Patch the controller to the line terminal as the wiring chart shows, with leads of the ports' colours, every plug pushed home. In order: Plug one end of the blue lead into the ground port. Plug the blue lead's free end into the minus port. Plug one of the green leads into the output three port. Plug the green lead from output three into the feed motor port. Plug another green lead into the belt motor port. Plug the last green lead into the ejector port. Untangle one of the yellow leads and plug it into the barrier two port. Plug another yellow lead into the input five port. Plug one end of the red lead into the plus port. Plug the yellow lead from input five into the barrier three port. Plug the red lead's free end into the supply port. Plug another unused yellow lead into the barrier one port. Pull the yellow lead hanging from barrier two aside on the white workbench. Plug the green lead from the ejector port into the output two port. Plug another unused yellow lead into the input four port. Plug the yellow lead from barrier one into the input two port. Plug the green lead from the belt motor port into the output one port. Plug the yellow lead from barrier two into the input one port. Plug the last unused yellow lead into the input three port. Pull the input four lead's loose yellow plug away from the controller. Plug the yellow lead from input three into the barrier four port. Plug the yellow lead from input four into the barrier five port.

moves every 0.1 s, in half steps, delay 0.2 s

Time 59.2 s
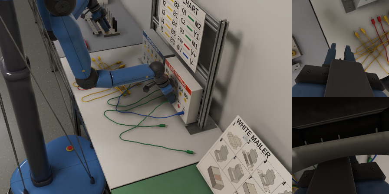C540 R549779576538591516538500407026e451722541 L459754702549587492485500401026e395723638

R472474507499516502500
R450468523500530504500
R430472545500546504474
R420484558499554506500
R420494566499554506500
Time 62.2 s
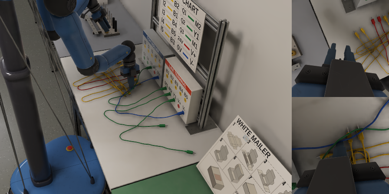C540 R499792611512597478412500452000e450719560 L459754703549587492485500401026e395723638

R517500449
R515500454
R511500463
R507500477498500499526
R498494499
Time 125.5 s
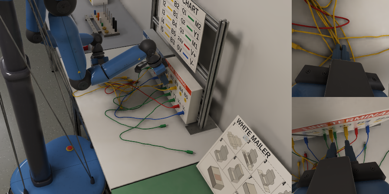C540 R536750579540590516538500408026e445723539 L459792625521581445406500465005e376722627

R434504604502500496500
R437510605
R437516605502498496500
R440526604503498495500
R442548595504500495500
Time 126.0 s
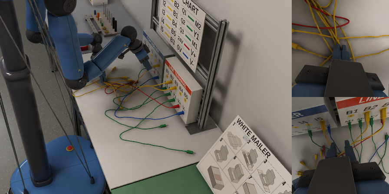C540 R517749606543589517538499407026e440723540 L459792625521581445406500465005e376722627

R447572579504500495500
R456594557
R468602536
R481586517502498501500
R489560506
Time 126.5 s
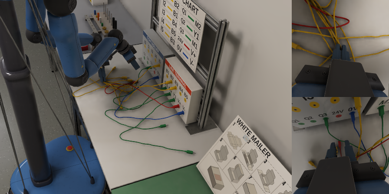C540 R503768627547587518538499407026e439723545 L459792625521581445406500465005e376722627

R495532502500498500500
hold
hold
R501524498500502500493
R504546497500506500500
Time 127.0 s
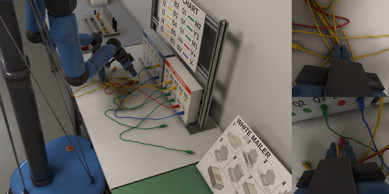C540 R501779629546586519539500408026e439723546 L459792625521581445406500465005e376722627

R508546502
R514538504
R514532504
R507526503
R502518501
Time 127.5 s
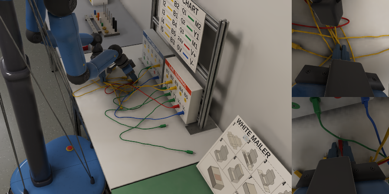C540 R503789629547587518537500407019e441722548 L459792625521581445406500465005e376722627

R500512500
hold
R496506498
R496506498
R496506498499500502482
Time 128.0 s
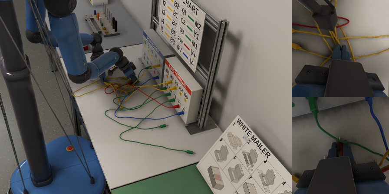C540 R504793629547586519536500407019e442722550 L459792625521581445406500465005e376721627

hold
hold
hold
hold
hold
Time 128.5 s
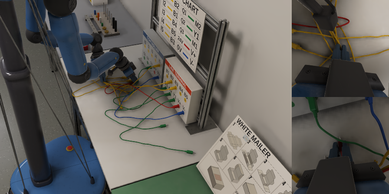C540 R504793630547586519536501407012e442722550 L459792625521581445406500465005e376722627

hold
hold
R502502492
R504500486498500499514
R503500488498500499506
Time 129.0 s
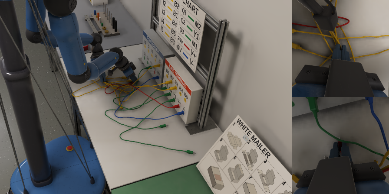C540 R504793630547586519536501407011e442722550 L459792625521581445406500465005e376722627

hold
hold
hold
hold
hold
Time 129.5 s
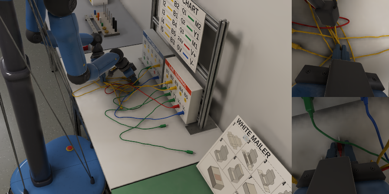C540 R505793628547586518537500407020e441722548 L459792625521581445406500465005e376722627

R498502499
R496504498500500500483
hold
R496502498
hold
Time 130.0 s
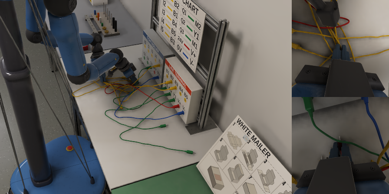C540 R504793628547586518536500407011e441722548 L459792625521581445406500465005e376722627

hold
hold
R490488498499498502500
R484472497499496502500
R484454497
R486442496
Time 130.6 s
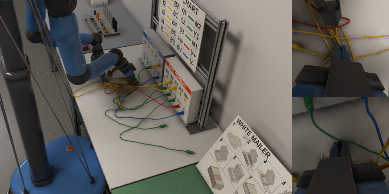C540 R503792627547587518537500407011e440722547 L459792625521581445406500465005e376722627

R497438496
R513442501499500502500
R535460505
R552480511499500502500
R559500515
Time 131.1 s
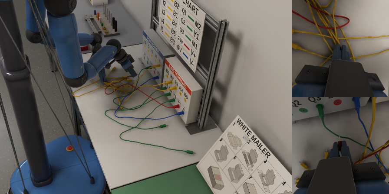C540 R502777626546587519538500408011e439723544 L459792625521581445406500465005e376722627

R559514515
R547516513
R531512510
R515508505
hold
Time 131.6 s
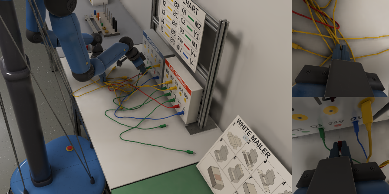C540 R517777630545588518538500408011e446721553 L459792625521581445406500465005e376722627

hold
hold
hold
hold
R499498502
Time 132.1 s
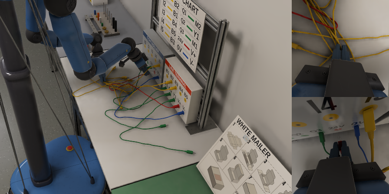C540 R519779631545587519538500408011e447720554 L459792625521581445406500465005e376722627

R504498502501500498500
R509496504
R511498505501500498500
R511498505
R511500505
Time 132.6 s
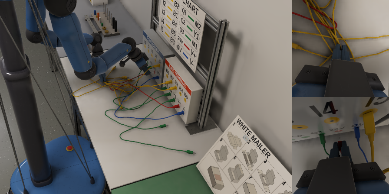C540 R520778631546587519538500408011e448720554 L459792625521581445406500465005e376722627

R511498505
R509498504
R509500504
R509500504
R509498504
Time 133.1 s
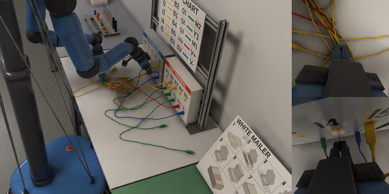C540 R523778632546587519538500408011e449720556 L459792625521581445406500465005e376722627

R511498505
R513498506
R514498507
R514498507
R516498508
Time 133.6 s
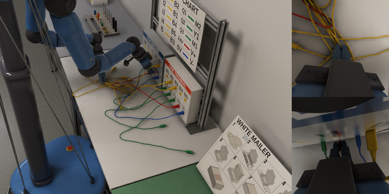C540 R525778633545587519538500408011e451719558 L458792625521581445406500465005e376722627

R520498509
hold
R513498506
R504500502501500498500 L502500501
hold
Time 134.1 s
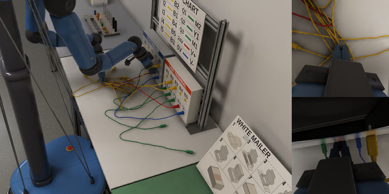C540 R526778634545588518538500408011e453718560 L458792625521581445406500465005e376722627

hold
R504500502
hold
hold
R502498501501500498500
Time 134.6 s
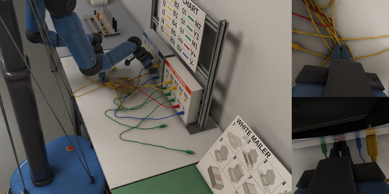C540 R526778634545587519538500408011e452718559 L459792625521581445406500465005e376722627

hold
hold
R500498500
hold
hold
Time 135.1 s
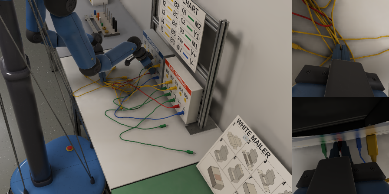C540 R526778634545587519539500408011e452718559 L459792625521581445406500465005e376722627

R500498500501500498515
hold
hold
hold
hold
hold
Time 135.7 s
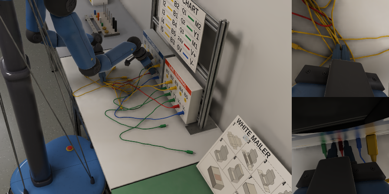C540 R526778634546587519539500408026e452719559 L459792625521581445406500465005e376722627

R492490498
R477472493499502502500
R451462492495500511500
R420464496490498526500
R402486501485494533500
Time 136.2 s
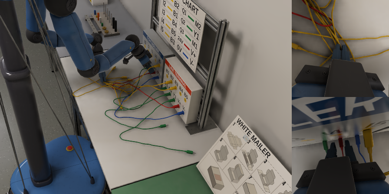C540 R523774633545588518538500407026e450719557 L459792625521581445406500465005e376722627

R402522503485492533500
R417542503487492527500
R445548501491494520500
R472536498495496511500
R489514499
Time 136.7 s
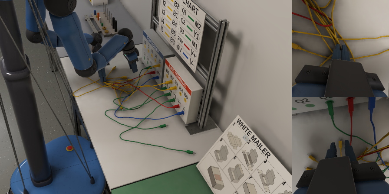C540 R499777633520598509543500410026e448719558 L459792625521581445406500465005e376722627

R496502500
hold
hold
R495526497500502500496
R491550496501504498500
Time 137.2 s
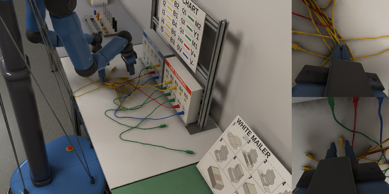C540 R497780633517598508544500410026e448719559 L459792625521581445406500465005e376722627

R493552497
R496540498
R500524500
R500514500
hold
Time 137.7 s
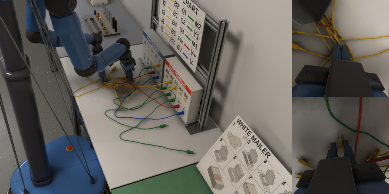C540 R495791632517598508543500410022e447719558 L459792625521581445406500465005e376722627

hold
R500498500500500500478
hold
hold
hold
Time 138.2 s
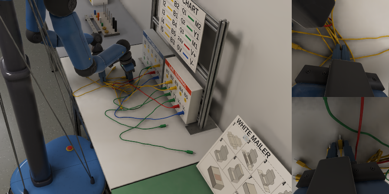C540 R495793632518598508543500410022e447719559 L459792625521581445406500465005e376722627

hold
hold
hold
hold
hold
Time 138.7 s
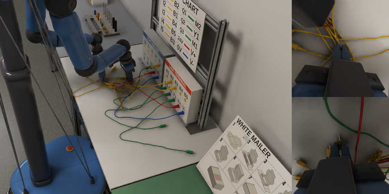C540 R496793632517598508543500410011e447719559 L459792625521581445406500465005e376722627

R502478501
R504454502501502498500
R506432501502504496500
R511416501502504496500
R519412498503504495500
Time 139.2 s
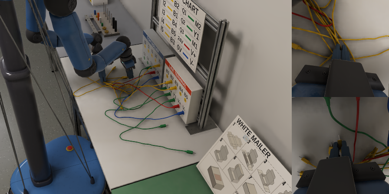C540 R496786632519598509542500409011e447720558 L459792625521581445406500465005e376722627

R524412496502506490500
R530414488503504488500
R535418481505502489500
R540428466505502489500
R544438452503502488500
